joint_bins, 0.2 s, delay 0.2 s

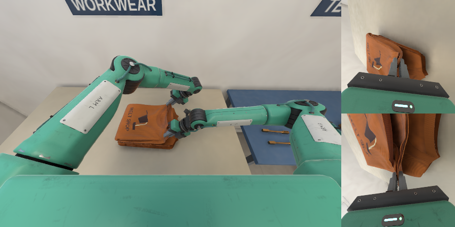R joints 70 38 -99 123 -113 39 -94, 406 20 113, -1 67 -74, 0 -74 -67, 5. L joints 91 -12 -127 57 95 -99 66, 629 10 115, -1 68 -74, 0 -74 -68, 7. Torso joints 692. Base. Head 0 53. Camera 130 -2 674, 60 0 -80, 0 -100 0

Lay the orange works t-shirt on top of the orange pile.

124 131 126 126 128 121 122 0 123 123 125 118 127 128 125 15 129 128 128 128 128 128
